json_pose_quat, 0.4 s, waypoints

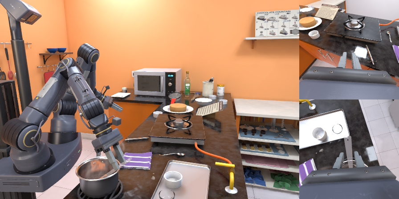R 459 -268 1011, 45 -21 -87, -42 -91 0, 33. L 346 399 1023, 83 10 -54, 8 -99 -7, 16. Base. Camera 608 -990 1430, -5 97 -24, 100 4 -1
{"right": {"position": [0.459, -0.268, 1.011], "rotation": [0.057, 0.944, -0.209, 0.248], "gripper": 0.033}, "left": {"position": [0.346, 0.399, 1.023], "rotation": [0.050, -0.879, -0.017, -0.475], "gripper": 0.016}, "base": [0.000, 0.000, 0.000]}

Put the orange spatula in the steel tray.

{"right": {"rotation": [0.056, 0.944, -0.209, 0.249], "gripper": 0.000}}
